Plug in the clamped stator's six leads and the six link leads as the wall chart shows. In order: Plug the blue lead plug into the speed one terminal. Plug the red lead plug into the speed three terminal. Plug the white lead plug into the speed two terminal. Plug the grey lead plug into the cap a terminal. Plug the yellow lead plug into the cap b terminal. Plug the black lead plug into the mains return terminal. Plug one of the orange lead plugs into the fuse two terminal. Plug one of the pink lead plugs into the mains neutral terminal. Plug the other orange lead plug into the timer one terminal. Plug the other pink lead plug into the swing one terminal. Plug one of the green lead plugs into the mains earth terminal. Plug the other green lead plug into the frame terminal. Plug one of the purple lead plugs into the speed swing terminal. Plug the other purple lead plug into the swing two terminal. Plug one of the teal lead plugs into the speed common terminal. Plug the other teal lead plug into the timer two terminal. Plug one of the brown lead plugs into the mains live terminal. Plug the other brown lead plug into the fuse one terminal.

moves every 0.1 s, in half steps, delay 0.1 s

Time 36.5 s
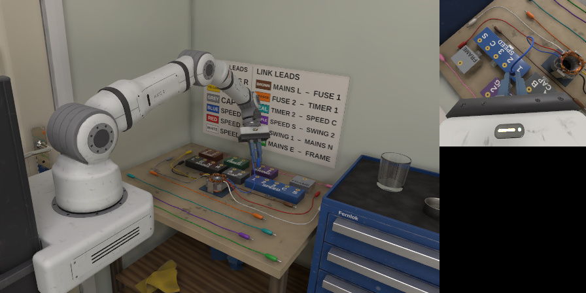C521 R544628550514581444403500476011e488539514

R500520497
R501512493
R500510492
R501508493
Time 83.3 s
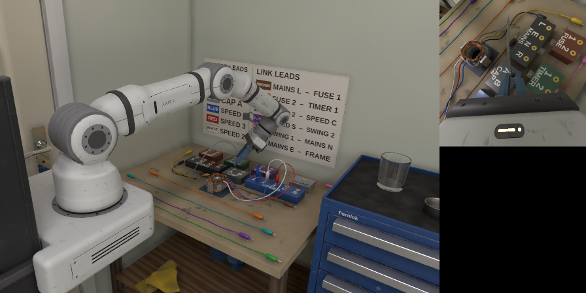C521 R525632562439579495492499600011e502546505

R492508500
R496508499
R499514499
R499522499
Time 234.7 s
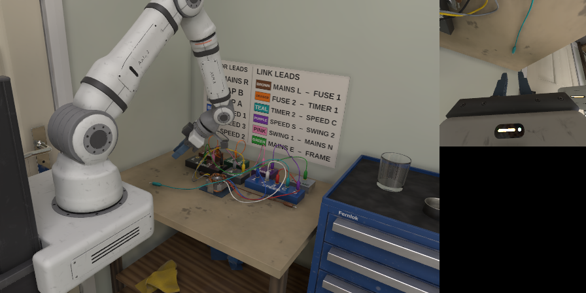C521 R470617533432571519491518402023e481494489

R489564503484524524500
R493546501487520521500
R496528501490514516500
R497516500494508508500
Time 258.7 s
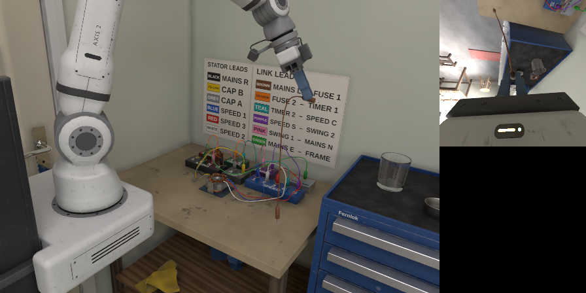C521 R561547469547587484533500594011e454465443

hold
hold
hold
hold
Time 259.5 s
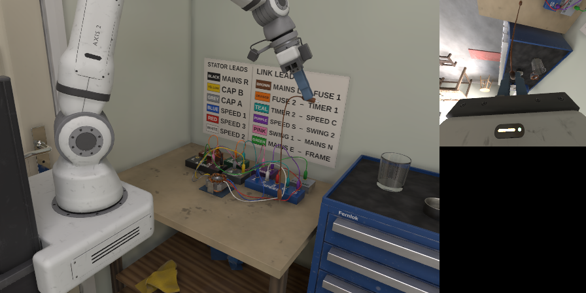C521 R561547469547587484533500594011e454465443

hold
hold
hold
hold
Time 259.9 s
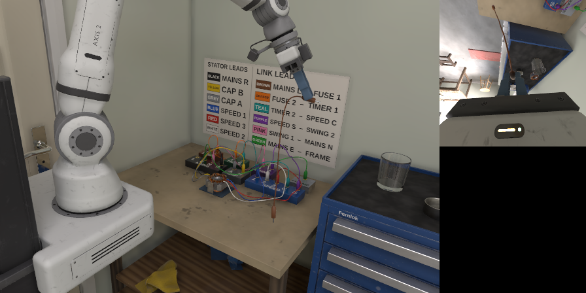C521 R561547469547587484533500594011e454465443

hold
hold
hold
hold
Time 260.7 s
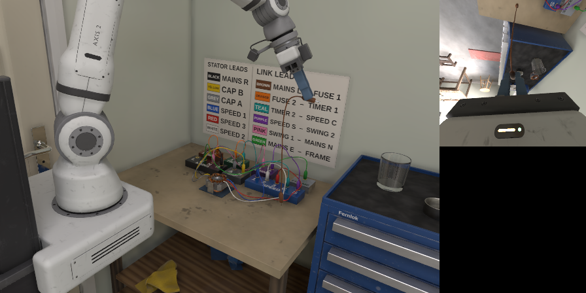C521 R561547469547587484533500594011e454465443

hold
hold
hold
hold
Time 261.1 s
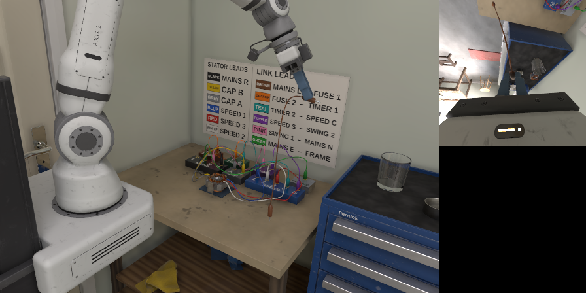C521 R561547469547587484533500594011e454465443

hold
hold
hold
hold
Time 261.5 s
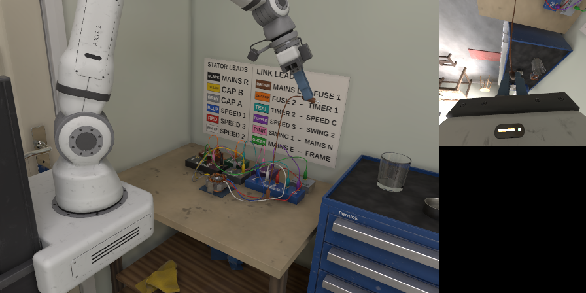C521 R561547469547587484533500594011e454465443

hold
R489500503
R475500506
R452498514503504497500
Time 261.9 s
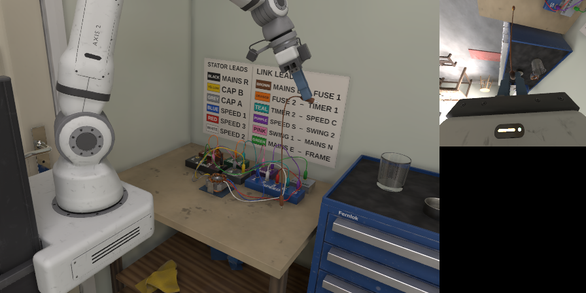C521 R560547469547587484533500594011e453465443

R431496524506510492500
R412498531511518486500
R404500536517522483500
R399502541521524485500
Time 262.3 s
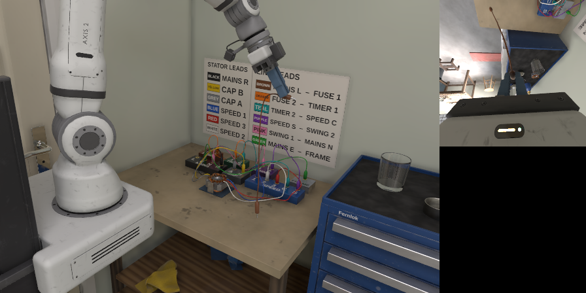C521 R544547475552584484541491591011e443463440

R402502543523524483500
R404504548524524485500
R404508551526524486500
R405510552528522489500
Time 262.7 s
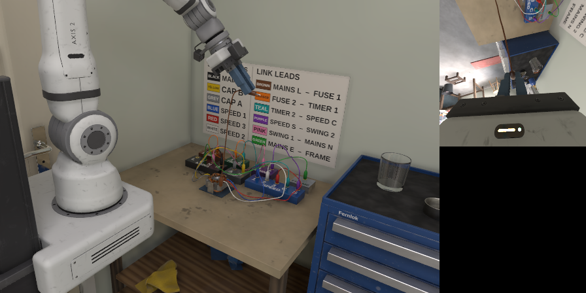C521 R523548484560579488554471579011e431462432

R405510555531522489500
R406510559531520489500
R409514562531520492500
R412518565531520494500
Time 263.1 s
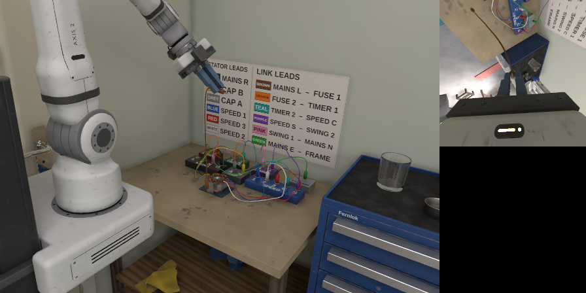C521 R506550494565576494561452563011e428463426

R412520568533518496500
R415524570534518497500
R419526575534518500500
R423530579534518500500
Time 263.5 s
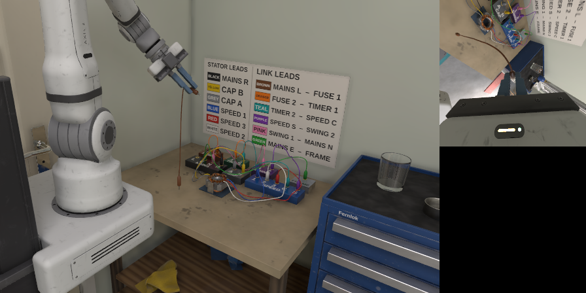C521 R485554510568573504566436538011e432462429

R426534582533516502500
R433538586534516503500
R440542587534518506500
R450550592535518507500
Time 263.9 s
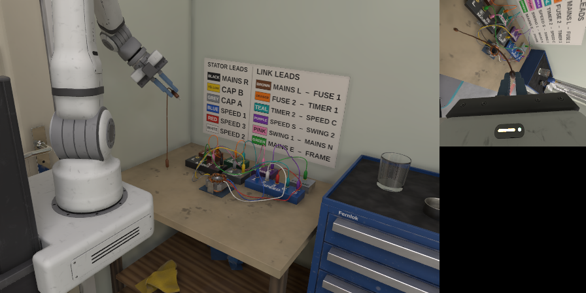C521 R470562527569571513570430513011e433463444

R460554593534516509500
R473560595534516509500
R486564593532516510500
R500568593532516510500
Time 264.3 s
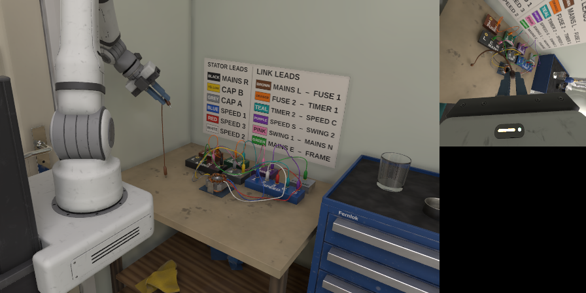C521 R462573547567571522574434486011e430467465

R512570589534516511500
R524574584532516513500
R534576579531516514500
R544578572531516514500
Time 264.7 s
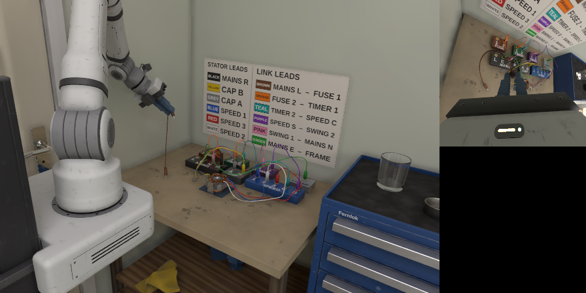C521 R465588565564570530576446463011e430476484

R549578567532516516500
R554580560532516516500
R556582554531516517500
R556584548530516518500
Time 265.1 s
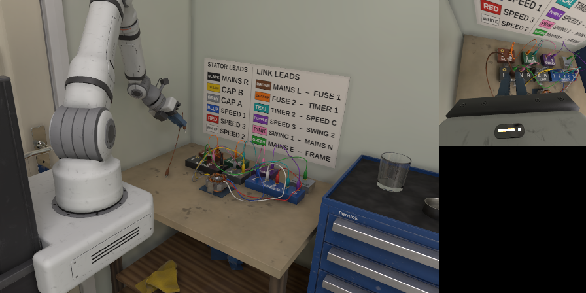C521 R475605579561569539575466444011e435487500

R554584540530514518500
R542576528531514520500
R528564517528514520500
R516546510523510517500
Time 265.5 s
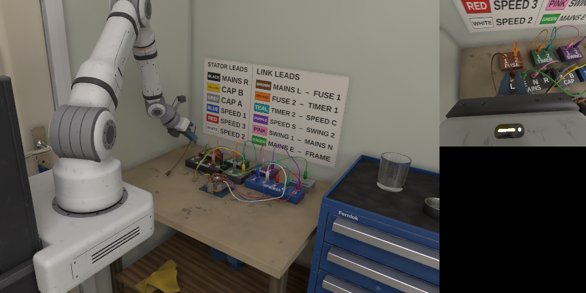C521 R484620586556568546572487432011e444500512

R507528504516506510500
R501512501508504506500
R500504500
hold
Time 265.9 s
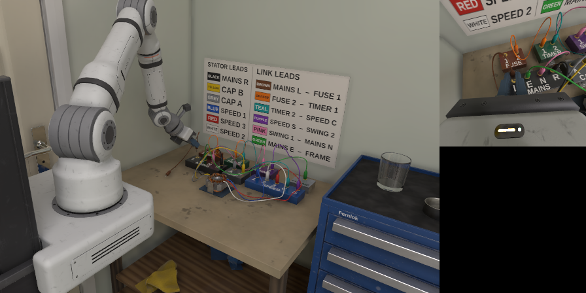C521 R486626587553567552569502427011e447505515

hold
hold
hold
R497510497501500499500
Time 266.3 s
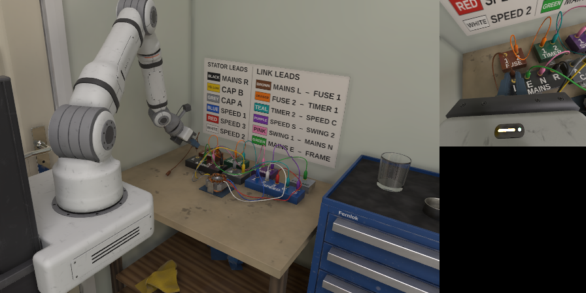C521 R486627587553567551569502427011e447505515

R497520497504500499500
R499524499
R501518501
R504512501
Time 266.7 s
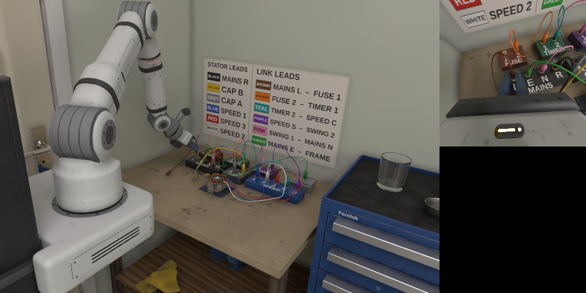C521 R486630587554566553569502427011e447508517

R506508503
R506508506
R506510506
R503510503
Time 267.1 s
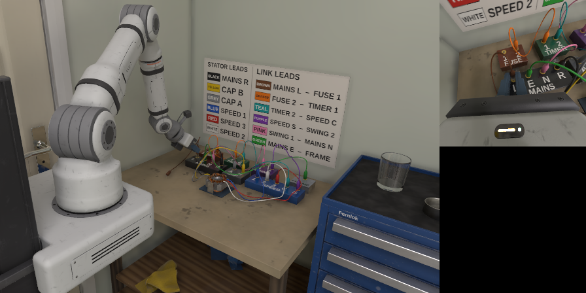C521 R487633588554566553569502427011e448510518

R500510500
R499518499
R499522499
R500528500
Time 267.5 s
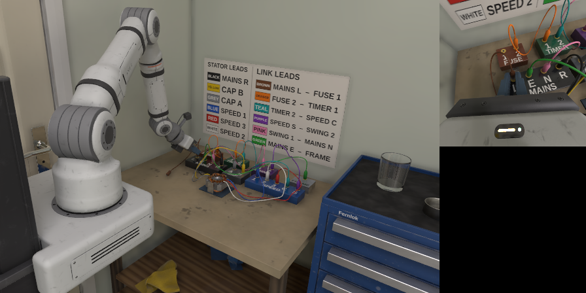C521 R487635588554565553569502427011e448512519

R500528500
R500528500
hold
R500514500
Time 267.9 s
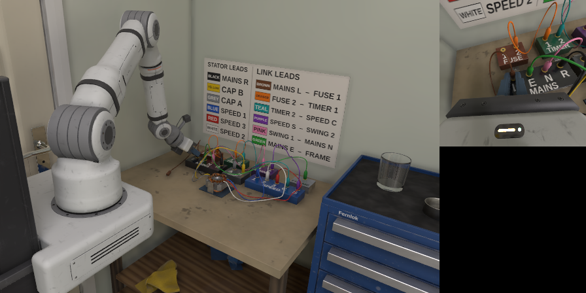C521 R487636588555564554569502427011e448514521

R500504500
R500500500
R500496500497502503500
hold
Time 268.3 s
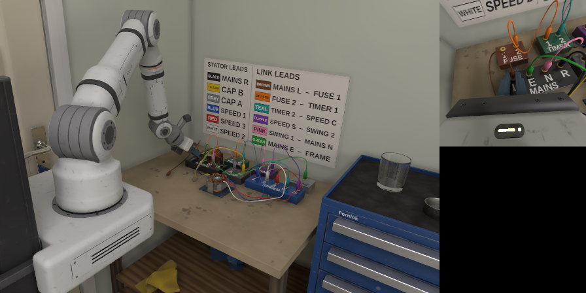C521 R487636588554566553569502427011e448513520

hold
R500496500500500500512
hold
hold
hold
